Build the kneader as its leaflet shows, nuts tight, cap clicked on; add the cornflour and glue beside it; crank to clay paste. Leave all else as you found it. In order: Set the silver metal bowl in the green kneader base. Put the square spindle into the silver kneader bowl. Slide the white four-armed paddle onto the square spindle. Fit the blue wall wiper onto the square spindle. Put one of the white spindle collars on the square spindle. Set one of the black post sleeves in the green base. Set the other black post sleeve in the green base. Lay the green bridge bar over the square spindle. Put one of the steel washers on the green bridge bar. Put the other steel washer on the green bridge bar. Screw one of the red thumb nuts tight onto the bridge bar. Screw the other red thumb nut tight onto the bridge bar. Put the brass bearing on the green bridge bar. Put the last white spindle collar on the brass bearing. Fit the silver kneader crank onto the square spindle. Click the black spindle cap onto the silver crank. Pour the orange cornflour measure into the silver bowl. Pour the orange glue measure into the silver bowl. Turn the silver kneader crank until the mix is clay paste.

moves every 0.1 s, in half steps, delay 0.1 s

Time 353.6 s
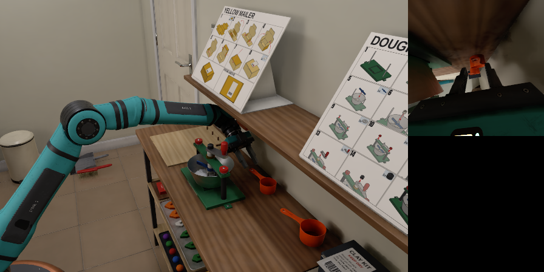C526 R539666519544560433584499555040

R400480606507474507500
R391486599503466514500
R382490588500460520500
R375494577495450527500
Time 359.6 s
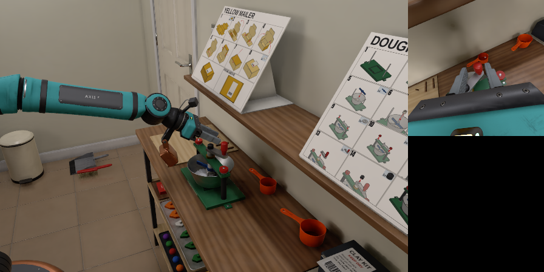C526 R510628495585552511513500401040

hold
hold
hold
hold
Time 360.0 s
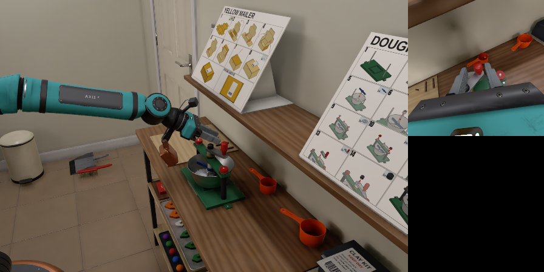C526 R510628495585552511513500401040

hold
hold
hold
hold
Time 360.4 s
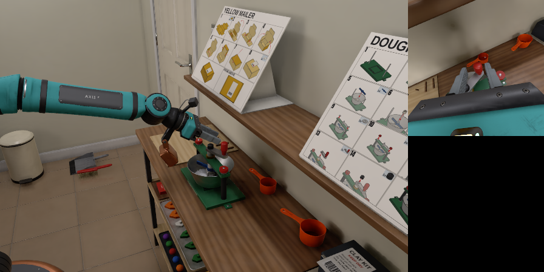C526 R510628495585552511513500401040

hold
hold
hold
hold
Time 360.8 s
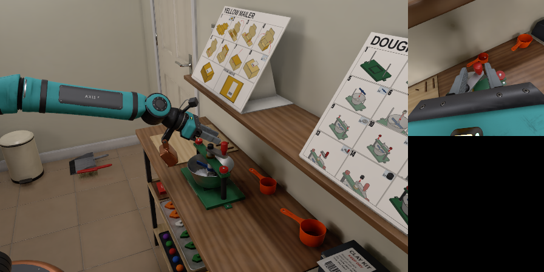C526 R510628495585552511513500401040

hold
hold
hold
hold
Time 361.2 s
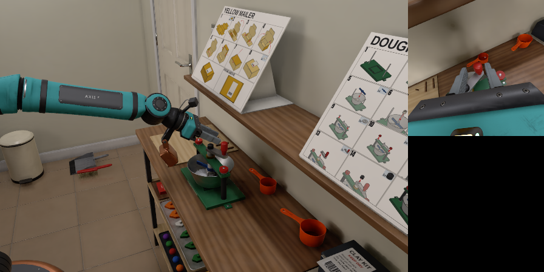C526 R510628495585552511513500401040

hold
hold
hold
hold
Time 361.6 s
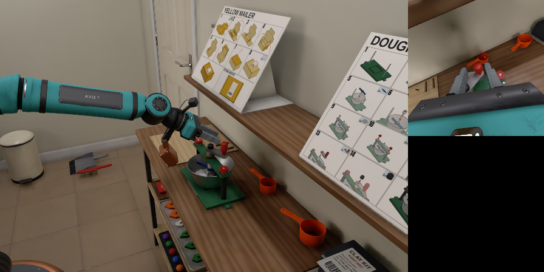C526 R510628495585552511513500401040

hold
hold
hold
hold
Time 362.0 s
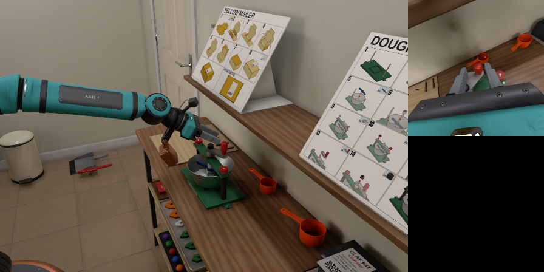C526 R510628495585552511513500401040

hold
hold
hold
hold
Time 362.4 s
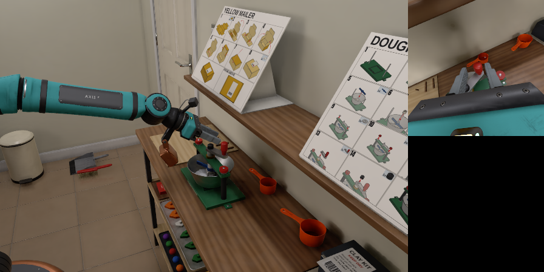C526 R510628495585552511513500401040

hold
hold
hold
hold
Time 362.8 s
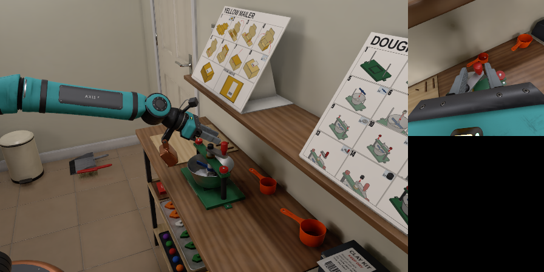C526 R510628495585552511513500401040

hold
hold
hold
hold
